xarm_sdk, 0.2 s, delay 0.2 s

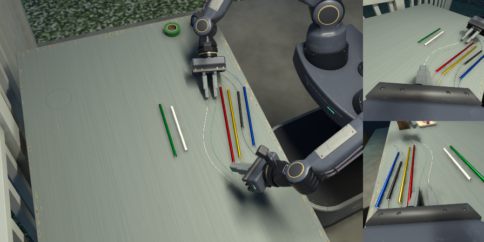R 545 -137 16, 30 76 -57, 93 -36 0, 18. L 638 174 74, 38 -72 -57, -88 -47 0, 0. Camera 1057 714 1196, -25 -54 -80, -90 44 -2
right.set_servo_cartesian([545.2, -137.2, 15.6, 179.8, -55.1, 69.1])
right.set_gripper_position(139)
left.set_servo_cartesian([638.0, 173.7, 73.5, -179.8, -55.1, -62.3])
left.set_gripper_position(0)

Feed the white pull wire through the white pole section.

right.set_servo_cartesian([555.8, -110.1, 13.7, 179.8, -55.2, 68.6])
left.set_servo_cartesian([637.5, 173.6, 73.6, -179.8, -55.1, -62.3])
left.set_gripper_position(30)
